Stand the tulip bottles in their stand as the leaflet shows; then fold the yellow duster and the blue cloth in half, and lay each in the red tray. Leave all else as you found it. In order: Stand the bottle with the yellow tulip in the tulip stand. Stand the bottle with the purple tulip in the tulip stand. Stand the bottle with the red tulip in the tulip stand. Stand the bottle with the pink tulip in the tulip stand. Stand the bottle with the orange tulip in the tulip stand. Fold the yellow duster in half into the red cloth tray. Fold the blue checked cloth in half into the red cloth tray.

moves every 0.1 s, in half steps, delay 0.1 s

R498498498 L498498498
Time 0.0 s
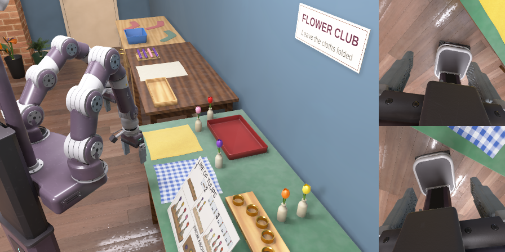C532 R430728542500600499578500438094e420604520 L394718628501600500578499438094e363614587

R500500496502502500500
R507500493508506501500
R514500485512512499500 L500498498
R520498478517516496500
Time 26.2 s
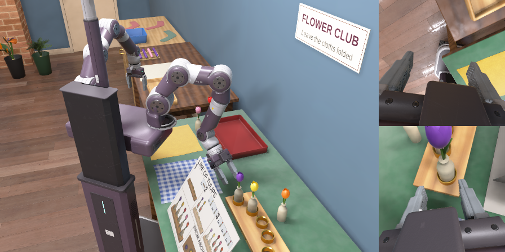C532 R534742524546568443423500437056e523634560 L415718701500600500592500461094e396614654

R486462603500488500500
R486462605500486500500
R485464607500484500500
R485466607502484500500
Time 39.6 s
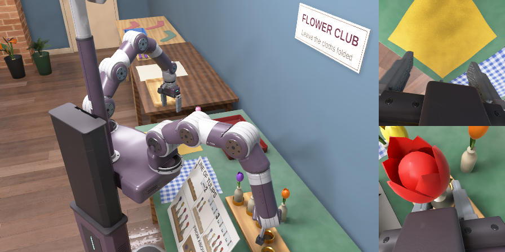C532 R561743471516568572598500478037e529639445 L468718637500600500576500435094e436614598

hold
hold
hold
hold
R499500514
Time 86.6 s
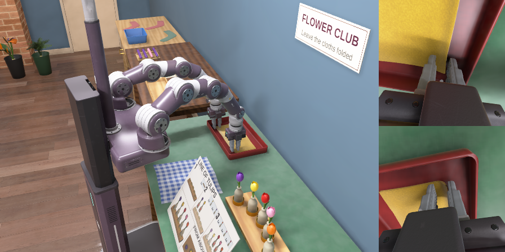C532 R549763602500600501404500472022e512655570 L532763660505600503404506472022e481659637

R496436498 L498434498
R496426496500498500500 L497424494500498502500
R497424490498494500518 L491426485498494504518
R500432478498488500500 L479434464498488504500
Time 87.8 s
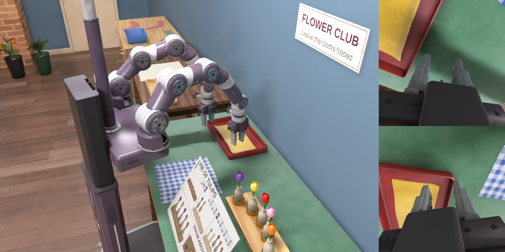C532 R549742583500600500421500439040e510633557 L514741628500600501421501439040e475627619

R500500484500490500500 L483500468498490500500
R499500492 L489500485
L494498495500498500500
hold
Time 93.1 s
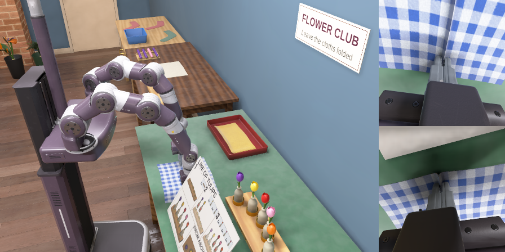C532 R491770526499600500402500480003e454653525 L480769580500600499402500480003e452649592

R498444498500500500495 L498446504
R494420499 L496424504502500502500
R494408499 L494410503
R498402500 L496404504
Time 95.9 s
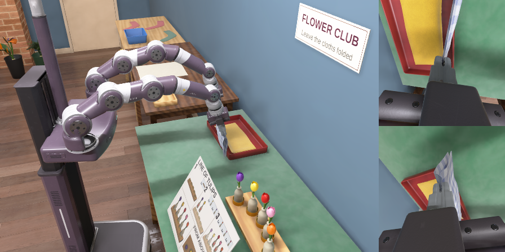C532 R531722576526596509404526497002e454645548 L528720632520598502402520495003e454635624

hold
B504500502
B512499506
B522497512
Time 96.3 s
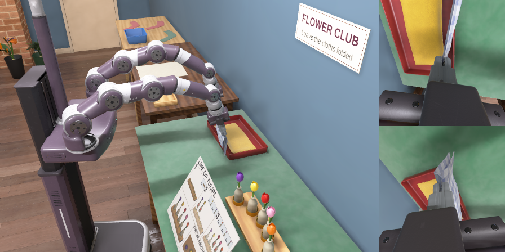C532 R532721576526596509404526497002e456645548 L529720632521598502402521495003e456635625

B533496518
B542495523
B549495526
B553495529
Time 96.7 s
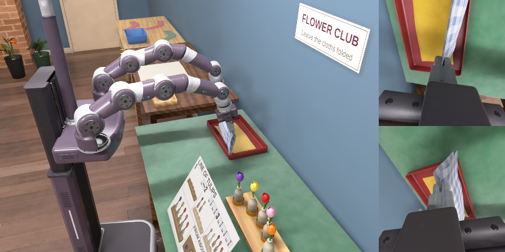C532 R547722584525596511404526491002e475646553 L541720640520598503403521489003e469635629

B556495530
B556494531
B554494529
B550495527
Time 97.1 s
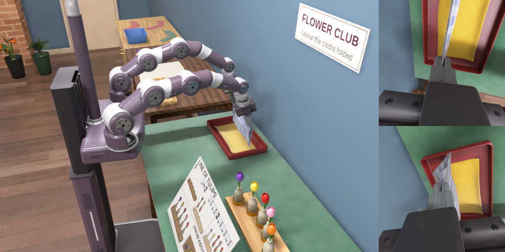C532 R569722599524596513405526482002e499645561 L558721654520598505404520480003e487635637

B543496524
B534496519
R490492495500500498500 B525497513
B514499507
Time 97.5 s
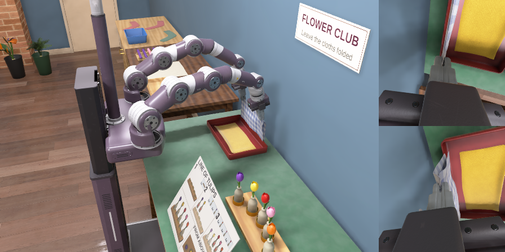C532 R584722611523596515406526476002e515644567 L569721665519598506406520474003e498634642

hold
hold
hold
hold
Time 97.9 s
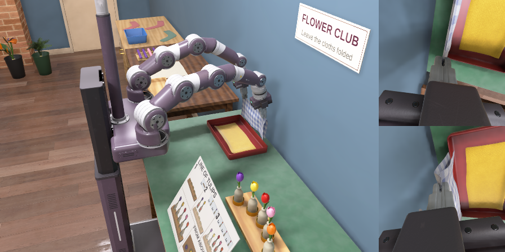C532 R585721613524596515407527476002e516644568 L570720667520598506406521473003e499634643

hold
hold
hold
hold
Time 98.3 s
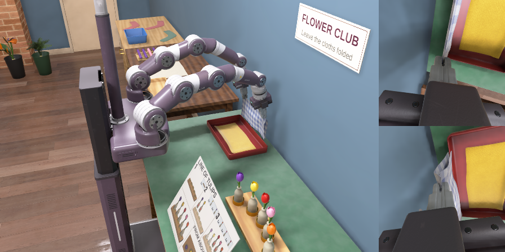C532 R586722613523596515407526476002e516645568 L570721667519598506406520474003e499635643

R496498498 L496496498500500500500
R498498498 L498498498
hold
hold
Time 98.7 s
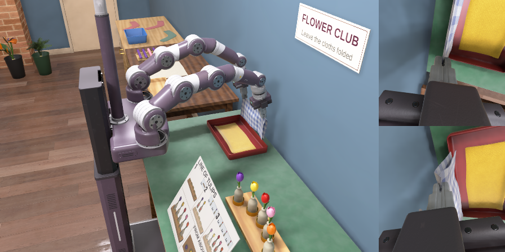C532 R585722613523596515407527476002e516645568 L570721667519598506406520474003e499635643

hold
hold
hold
hold
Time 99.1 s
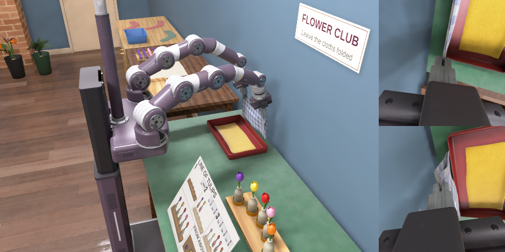C532 R585722613523596515407527476002e516645568 L570721667519598506406520474003e499635643

hold
hold
hold
hold
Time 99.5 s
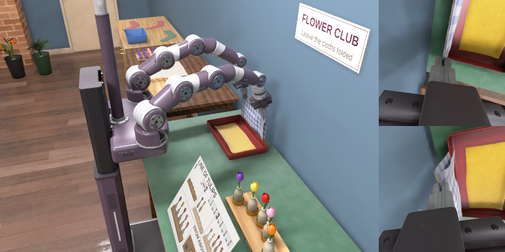C532 R585722613523596515407526476002e516645568 L570721667519598506406520474003e499635643

hold
hold
hold
hold
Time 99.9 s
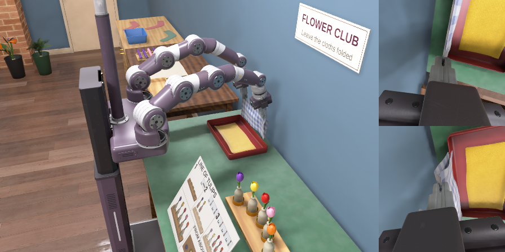C532 R585722613523596515407527476002e516645568 L570721667519598506406520473003e499635643

hold
hold
hold
hold
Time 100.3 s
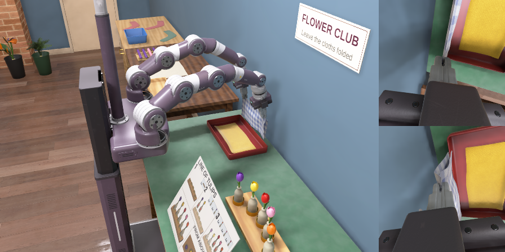C532 R585722613523596515407527476002e516645568 L570721667519598506406520474003e499635643

hold
hold
hold
hold
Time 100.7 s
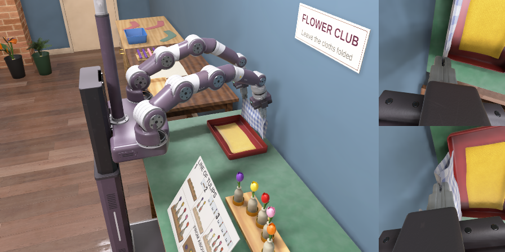C532 R585722613523596515407527476002e516645568 L570721667519598506406520474003e499635643

R492510501 L492510503
R487526505 L483524506
R481542506502498500500 L475540506500498500500
R476552502500498502500 L472552501500498502500
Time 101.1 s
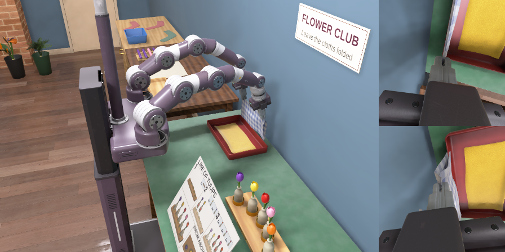C532 R584726614523596515407526476002e516647569 L568724668520598506406520473003e499636644

R468558495498498504500 L468558495499498506500
R465558490495498506500 L463558490499500512500
R457560486493500511500 L455558487496500516500
R451558483490500515500 L451556485494500516500
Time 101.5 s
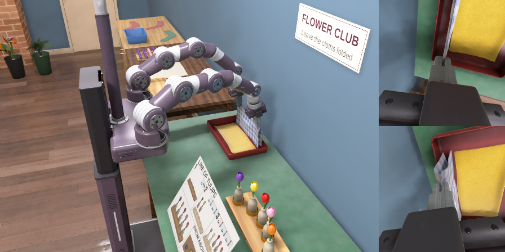C532 R577738613519597513406522474002e515651570 L561737667513599505405514472003e500641645

R445554483488498517500 L447552483494500516500
R443548482488498515500 L445548483497500514500
R443546482491500513500 L443544482497500510500
R445542483493500511500 L443542482497500506500
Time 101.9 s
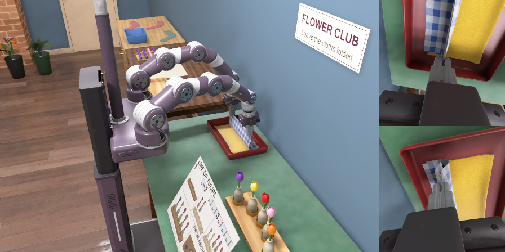C532 R567749610509599506404510472002e514654572 L552748664503600501404504472003e501644645

R449542483495500510500 L447540483
R453540485497500506500 L453538485500500502500
R459538486498500504500 L459536486500500502500
R467534489 L465534488
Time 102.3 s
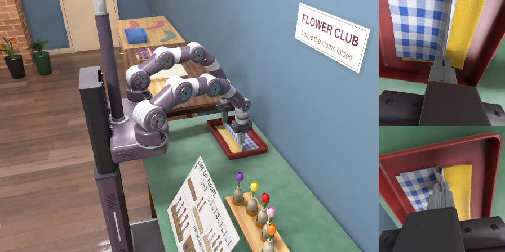C532 R556760607502600502404503472002e512657573 L540758660500600500404500472003e500646646

R475530491498500502500 L475528491
R481524492498500502520 L482522494500500500519
L490510495
R496500498
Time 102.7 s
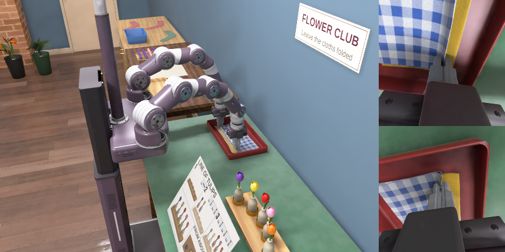C532 R551766605501600500404501472021e511659574 L535765659500600500404500472022e500649646

hold
hold
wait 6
R498498496
hold
